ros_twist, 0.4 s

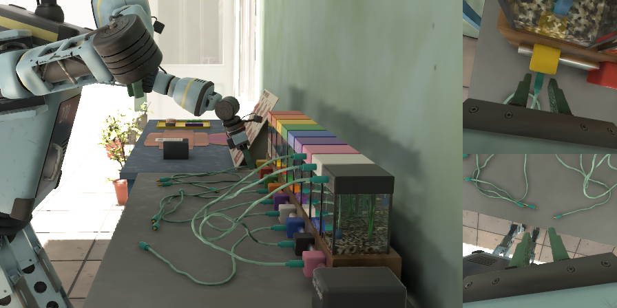R 284 -138 1173, 19 10 -98, 44 -90 -1, 30. L 608 448 877, 39 0 -92, 1 -100 0, 30. Base. Camera 420 -1527 1294, 6 98 -19, 100 -6 1

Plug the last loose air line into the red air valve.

right_twist: {linear: {x: 0.000, y: 0.000, z: 0.000}, angular: {x: 0.00, y: 0.00, z: 0.00}}
right_gripper: {position: 0.030}
left_twist: {linear: {x: -0.078, y: -0.009, z: 0.080}, angular: {x: 0.00, y: 0.01, z: -0.51}}
left_gripper: {position: 0.030}
cmd_vel: {linear: {x: 0.000, y: 0.000}, angular: {z: 0.000}}
